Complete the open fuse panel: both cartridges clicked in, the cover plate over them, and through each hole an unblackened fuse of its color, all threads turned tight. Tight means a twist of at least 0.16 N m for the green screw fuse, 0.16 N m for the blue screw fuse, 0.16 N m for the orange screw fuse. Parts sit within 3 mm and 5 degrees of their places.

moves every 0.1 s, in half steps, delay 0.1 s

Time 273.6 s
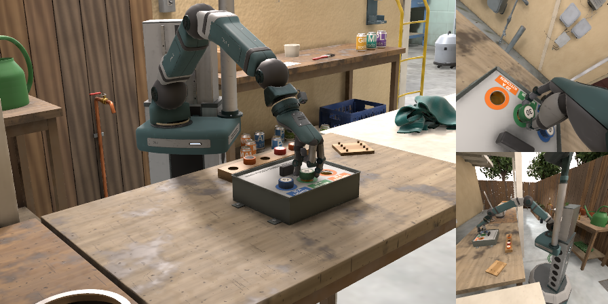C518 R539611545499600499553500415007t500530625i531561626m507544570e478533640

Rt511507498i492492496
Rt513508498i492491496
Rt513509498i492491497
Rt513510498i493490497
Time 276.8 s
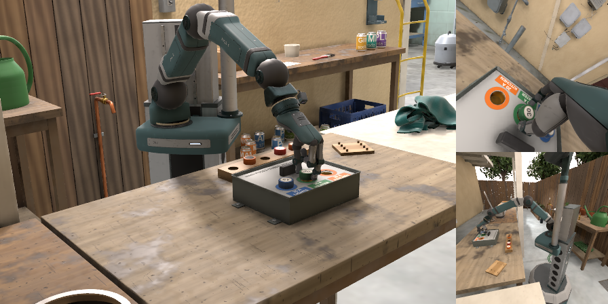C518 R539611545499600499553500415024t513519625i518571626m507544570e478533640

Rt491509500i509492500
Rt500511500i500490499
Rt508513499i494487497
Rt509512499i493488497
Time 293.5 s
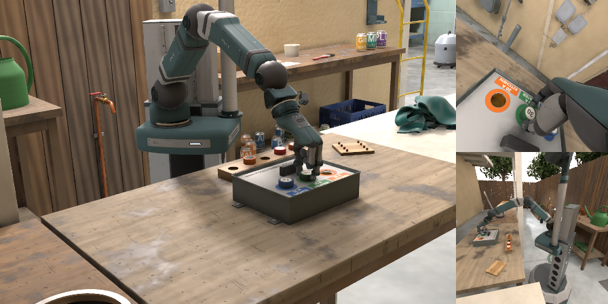C518 R540612545504600501546499411015t508525624i515566625m506543567e478533641

R491500496507528480500t513530490m500500497
R490500497507528480500
R490500497507528480500
R490500497506528477500t515529490m500501499
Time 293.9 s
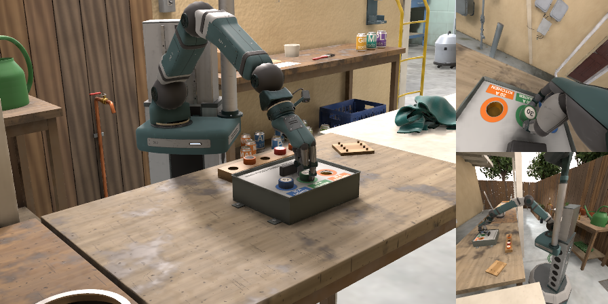C518 R540612545519598505527499404014t507526623i515567625m506543564e477532641

R488502499505528476500
R488502499502526477500t518529490i504474490m500501499
R490502497502524480500
R494502498503518482500
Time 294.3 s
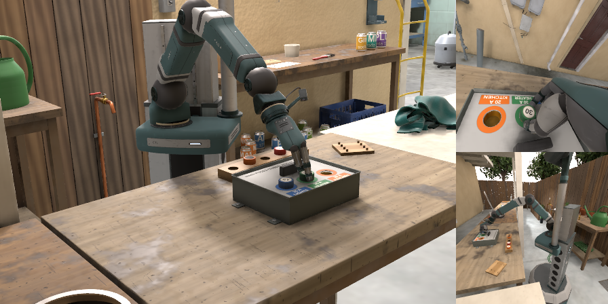C518 R539612545535594502508499400014t507527623i515567625m506545563e475530643

R496502499501514488500t518528490
R497502498500508493500
R498502499t520528490i504474490
hold
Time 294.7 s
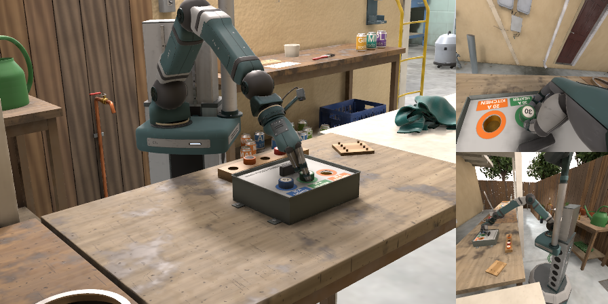C518 R538612545542591500501499400013t506528623i515567625m506545563e474529644

hold
R500500500t515521494i503480494
R500494500498500499500t506507499i501493498
R498474499t500499500i500501500
R499450504498500499500t500496500i500502500
R501428533490492500500t500495500i500504500
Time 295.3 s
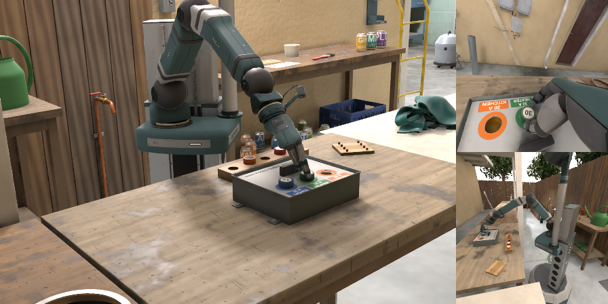C518 R539609545542591499501499400015t506526623i514569625m506545563e474528645

R504428567480484500500t504490501i500507500m500499505
R509454600470476501500t506492501m500498507
R516482622464470502500t507495501m500499509
R519496632464468502500m500500506
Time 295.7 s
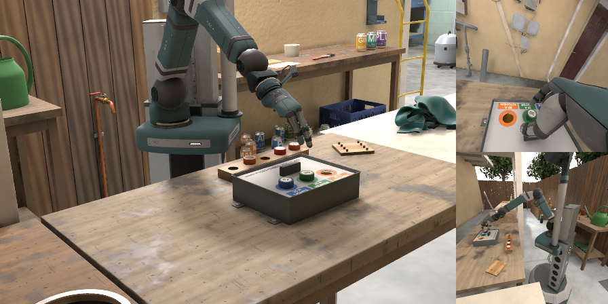C518 R540596562543590489515481403026t511518624i514575625m506543568e468518658

R516500635465468504500t503500501m500501504
R514500635473466510500
R512500634483466520500
R511500626497464532500t501500500m500500501
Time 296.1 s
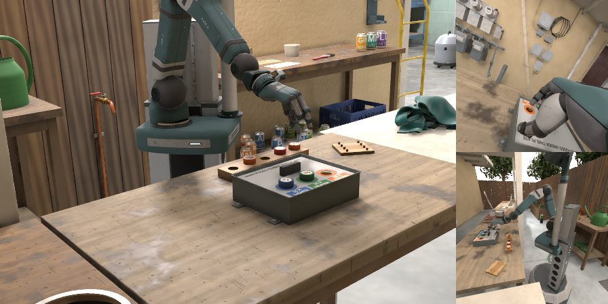C518 R542596590542588479540461417027t514517625i515576625m506544573e461510676

R508500616508464540500
R505500607511466543500
R502504603513464544500
R502524593512466541500
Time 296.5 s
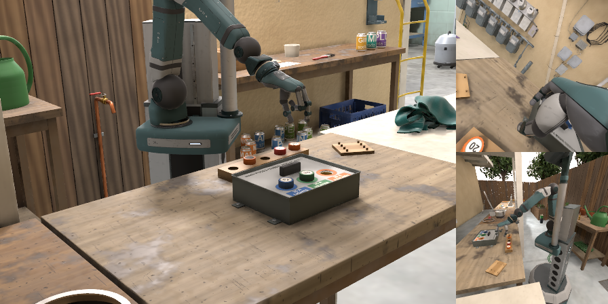C518 R542597614519598490568479430027t515517625i515576625m506543574e453507687

R503546578510470534500
R504552550508480520500
R504548522503492510500
R504532508
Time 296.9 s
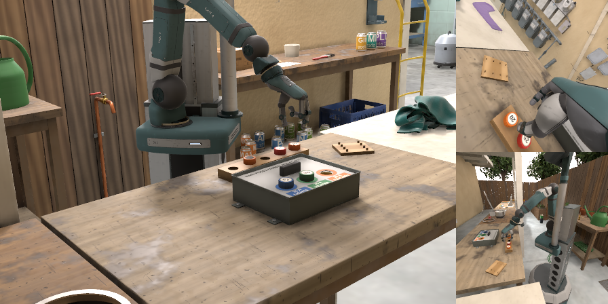C518 R541606628500600497582499443027t515517625i515576625m506543574e454507688

R502518504502500501500
R500508503
R500504500
hold
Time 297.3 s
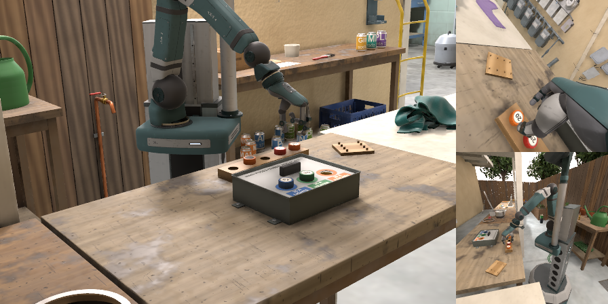C518 R541610629499600498583500444027t515517625i515576625m506543574e456508686

hold
hold
R500514500
R500528500
R500536500
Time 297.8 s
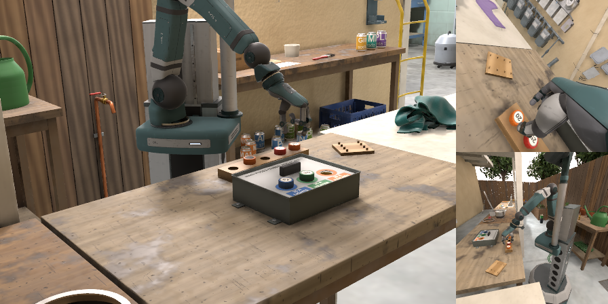C518 R541611629499600498583500444027t515517625i515576625m506543574e457508685

R500538500
R500534500
R500524500
R499512502
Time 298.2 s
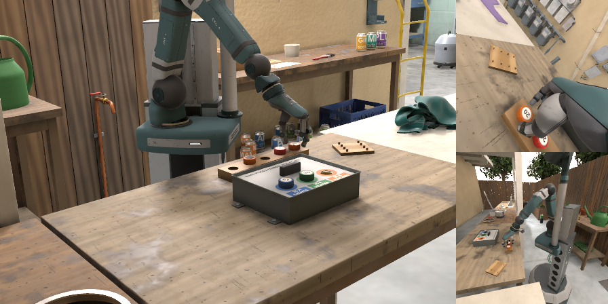C518 R541619628499600498583500444027t515517625i515576625m506543574e461509682

hold
hold
hold
Rt500505500i500495500
hold
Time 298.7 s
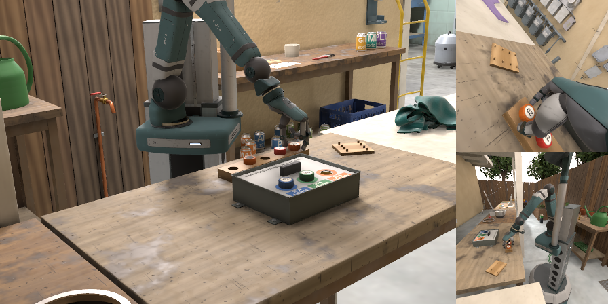C518 R541620629499600498583500444027t515517625i515576625m506543574e462509682

Rt500505500i500495500
Rt500505500i500495500
Rt500504500i500495500
Rt500505500i500495500
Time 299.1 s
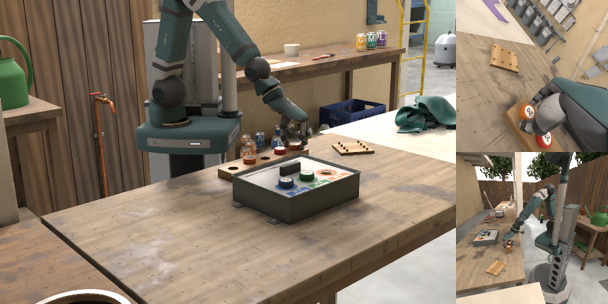C518 R541620629499600498583500444019t515523625i515570625m506543574e462509682

Rt500502499i501497499
Rt500506498i501494498m500500499
Rt501510497i502490497m500500497
Rt501511498
Rm500500497
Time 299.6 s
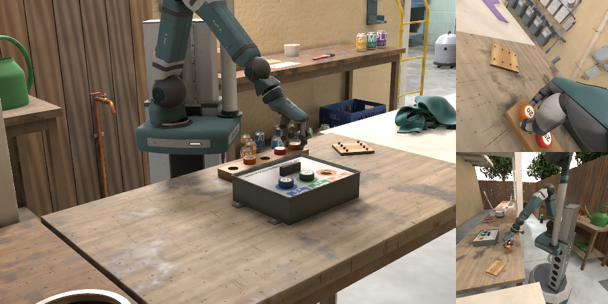C518 R541620629499600498583500444016t515525624i515568625m506544572e462509682

Rm500500497
Rm500500497
Rm500500497
hold
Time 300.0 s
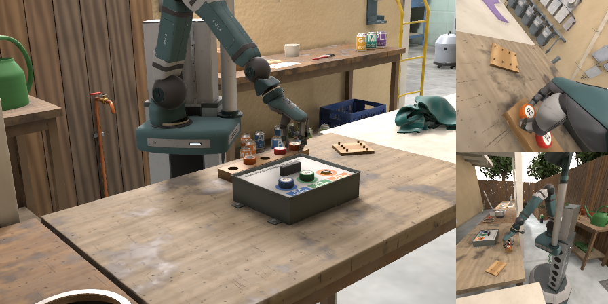C518 R541620629499600498583500444016t515525624i516568625m507544569e462509682

R500488500m500500497
R500466500
R500442500
R500420500m500501497
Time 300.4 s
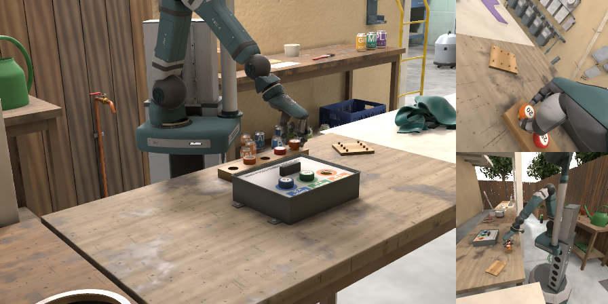C518 R541617629499600498583500444016t515525624i516568625m507544566e460509683

R502410487502504501500
R504412464502508501500
R508434437500510500500
R513464416500514500500
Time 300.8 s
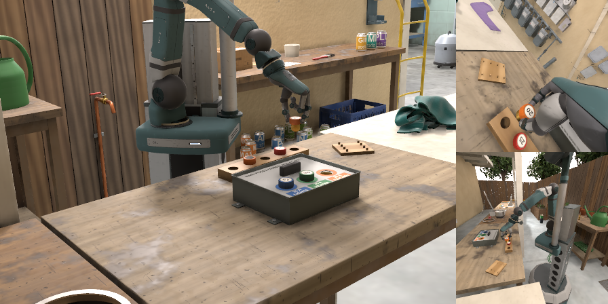C518 R542598625499600499581500441017t515525624i516568625m507545563e454507688

R515488400500516500500
R515498393500514500500
R513500393498514499500
R513502393498514499500
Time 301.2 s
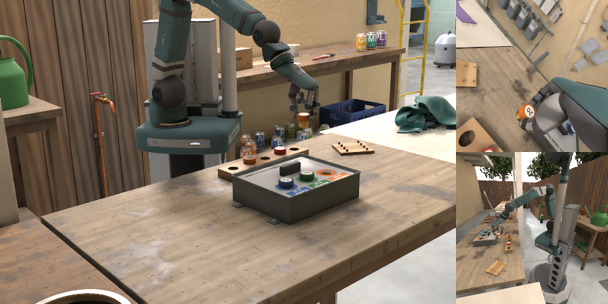C518 R545593605498600499574501433017t515525624i516568625m507545563e462510679

R513502393498512499500
R513500393498512499500
R511500395498512499500
R513502393500510500500t502510498
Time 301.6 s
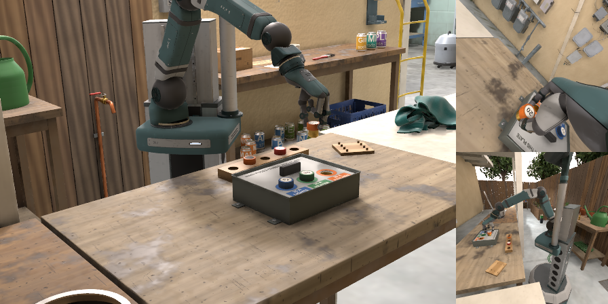C518 R549593579499600500566501425017t515525624i516568625m507545563e473518661

R513510396500508500500
R512522405498508499500
R509532430498506499500
R504538464
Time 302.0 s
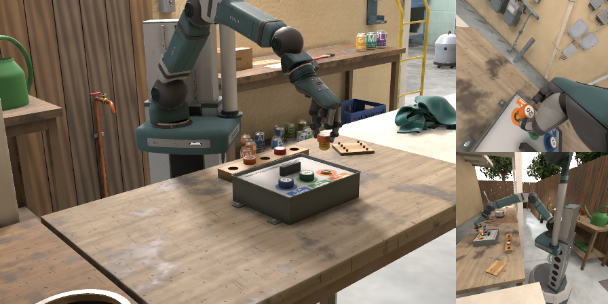C518 R552596560498600500562501421017t516525624i516568625m507545563e479527650

R499534487
R497522498
R497512500498500499500
hold
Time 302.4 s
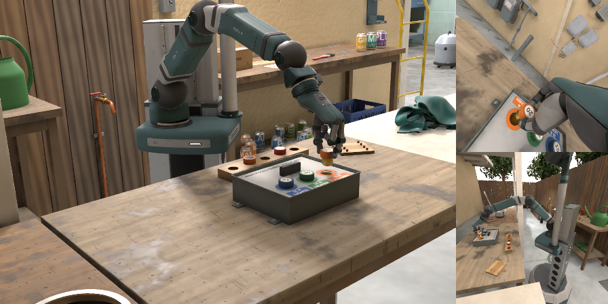C518 R552603555498600500561501420017t516525624i516568625m507545563e481531645

R500500500
hold
hold
hold
R499510502
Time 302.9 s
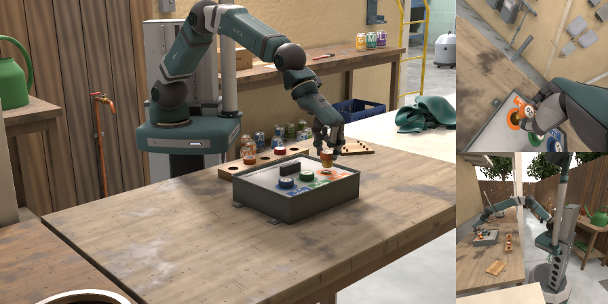C518 R552603555499600499561500420017t516525624i516568625m507545563e481531645

R498520503
R498522503
R499522502
R500518500
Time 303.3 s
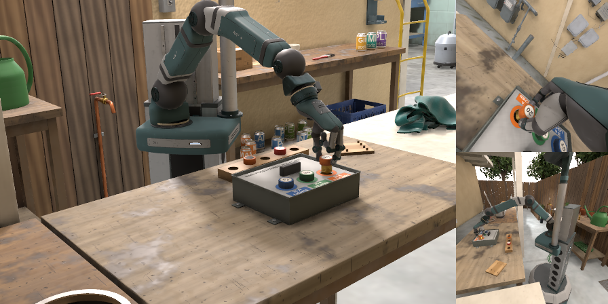C518 R552607555499600499561500420017t516525624i516568625m507545563e482531645

R498514499
hold
R499502502
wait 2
Rt501505499i501495499m500500501
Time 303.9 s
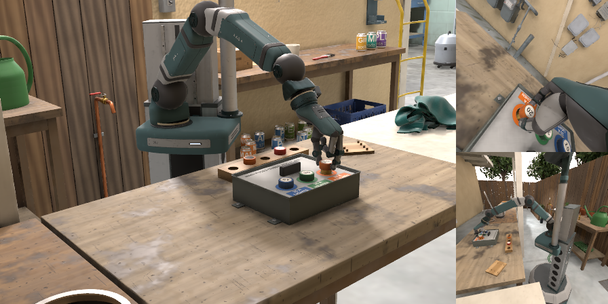C518 R552610555499600499561500420016t516525624i516569625m507545563e482532645

Rt500496500i500504500m500500502
Rt498495500i502504500m500500503
Rt492497500i508502500m500500503
Rt485502500i514497500
Rt482507500i516493500m500500502
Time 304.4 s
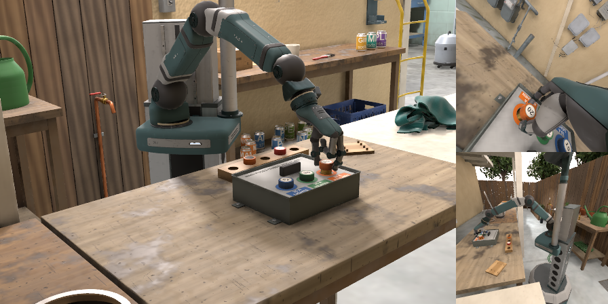C518 R552610555499600499561500420022t512521624i521572625m507545566e482532645

Rt487509500i511492500
Rt497510500i503491499m500500502
Rt506512499i496489498
Rt510513499i493488497
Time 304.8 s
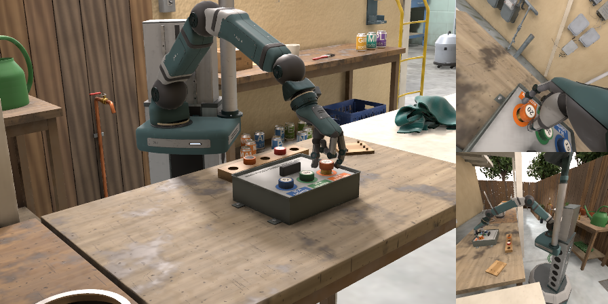C518 R552610555499600499561500420008t498531625i533563625m507545568e482532645

Rt510507500i494491498
Rt510506500i494492498
Rt511506499i493492497m500500501
R500500500t512506498i492493496
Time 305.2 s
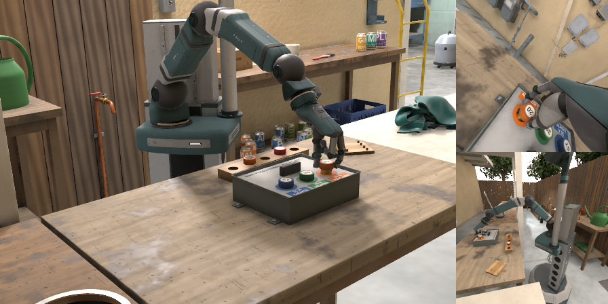C518 R552610555499600499561500420007t501531625i531563625m507545569e482532645

Rt513507498i491493497
Rt514508498i491492497
Rt514510497i491491497
Rt513511497i493489497
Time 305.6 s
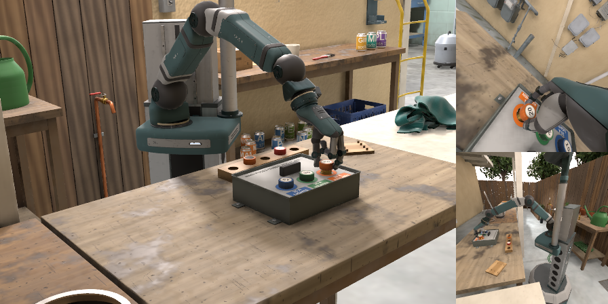C518 R552610555499600499561500420015t509526625i521568625m507545569e482532645

Rt511512497
Rt506499500i497501500
Rt503496500i498504500
Rt502495500i499504500
